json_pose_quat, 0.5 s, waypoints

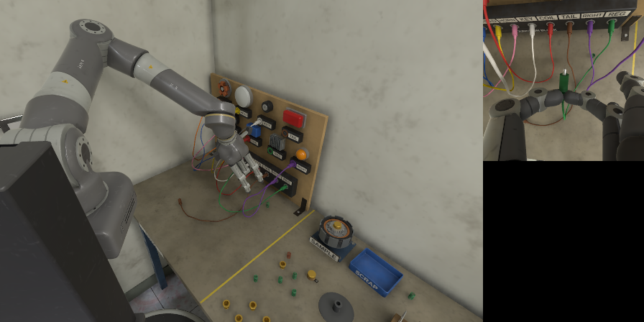R 421 -371 207, 30 -20 -93, -80 -58 -14, 0, tips 0 -13 158, 30 95 176, 0 10 160, -30 94 176. Base. Camera -367 -329 798, 82 -6 -58, -7 -100 0
{"arm": {"position": [0.421, -0.371, 0.207], "rotation": [0.016, 0.870, -0.458, 0.183], "gripper": 0.000, "thumb": [0.000, -0.013, 0.158], "index": [0.030, 0.095, 0.176], "middle": [0.000, 0.010, 0.160], "ring": [-0.030, 0.094, 0.176]}, "base": [0.000, 0.000, 0.000]}

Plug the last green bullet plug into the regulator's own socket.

{"arm": {"position": [0.482, -0.452, 0.199], "thumb": [0.000, -0.007, 0.155], "index": [0.030, 0.095, 0.177], "middle": [0.000, -0.001, 0.154], "ring": [-0.030, 0.095, 0.176]}}
